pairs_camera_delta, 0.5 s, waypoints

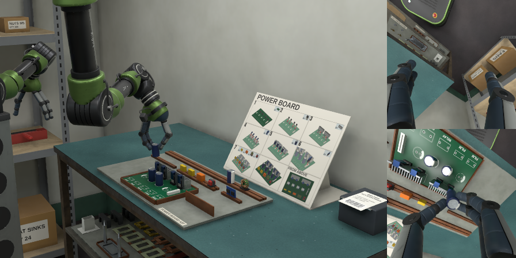R -124 54 1701, 1 96 28, -94 -9 34, 14, tips 0 -16 144, 12 17 146, -12 15 146. L -603 -57 1913, 0 96 28, -94 -10 34, 126, tips 0 75 145, 12 -74 147, -12 -74 147. Base. Camera 654, 0 -96 -28

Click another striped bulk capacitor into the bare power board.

R: position x=-35 y=+53 z=+1 rotation rx=-0.2 ry=-0.1 rz=+0.4 grip=-14 thumb thumb_x=+0 thumb_y=+19 thumb_z=-8 index index_x=+0 index_y=-17 index_z=-7 middle middle_x=+0 middle_y=-16 middle_z=-7 | L: position x=+0 y=+0 z=+0 | base forward=+0 left=+0 turn_left=+0.0
